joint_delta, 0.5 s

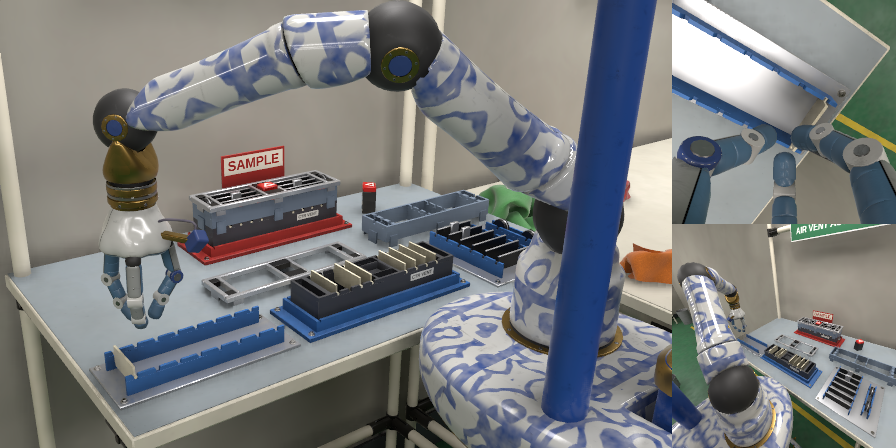R joints -73 44 -26 73 19 67 -44, 359 474 96, 0 0 -100, 1 100 0, 14, tips 0 -15 147, 13 8 147, -13 8 146. Torso joints 525. Base. Camera -478 807 563, 74 -57 -37, -60 -80 2

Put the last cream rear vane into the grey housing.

R511579523427511485523501t500500500i500500500m501500500 B500500500
